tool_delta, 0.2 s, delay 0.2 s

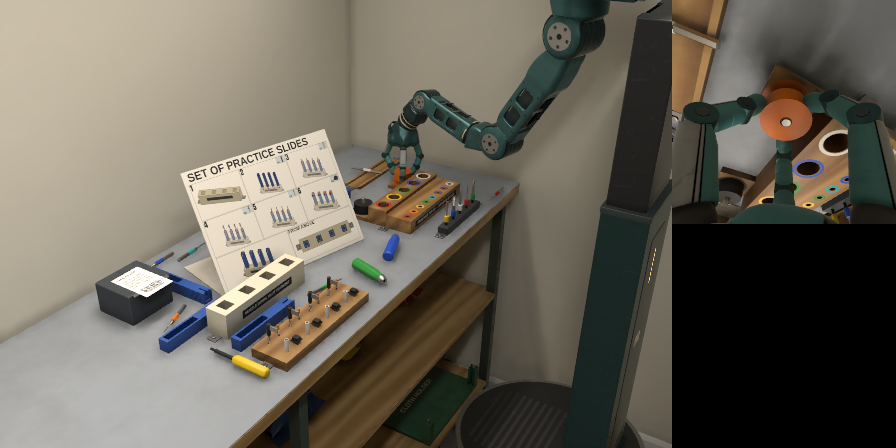R 182 878 2015, 0 100 0, 82 1 -57, 43, tips 0 -29 151, 26 15 152, -26 15 151. Base. Camera 922, -1 46 89, 100 2 0

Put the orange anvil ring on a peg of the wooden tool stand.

R500500511500500500485t500521491i472483485m528487486 B500500500
